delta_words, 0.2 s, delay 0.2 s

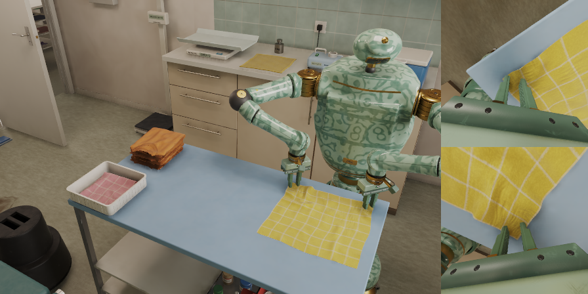R 293 988 1303, 0 100 -1, -96 0 -28, 25. L 561 988 1161, 1 100 1, -96 1 -28, 21. Base. Camera 1001, -1 52 85, 100 2 0

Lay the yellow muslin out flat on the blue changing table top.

R left 3 down 1 away 7 tipaway 1 open 14 L right 7 down 1 away 2 tipaway 0 open 10 B500500500
